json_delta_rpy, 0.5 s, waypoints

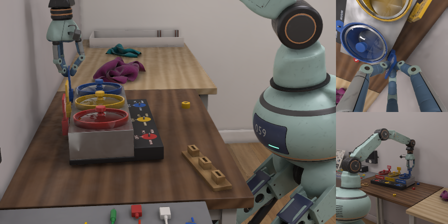R 519 -310 151, -3 2 -100, 93 -36 -4, 0, tips 0 -11 146, 6 4 146, -5 5 144. Base. Camera 833 955 456, -43 -85 -32, -89 45 0

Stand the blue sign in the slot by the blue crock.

{"arm": {"position": {"x": 0.1, "y": 0.0, "z": -10.7}, "grip": 0.12, "thumb": {"thumb_x": -2.0, "thumb_y": 22.0, "thumb_z": -13.0}, "index": {"index_x": -18.0, "index_y": -19.0, "index_z": -17.0}, "middle": {"middle_x": 21.2, "middle_y": -14.0, "middle_z": -17.7}}, "base": {"forward": -0.1, "left": 0.0, "turn_left": 0.0}}
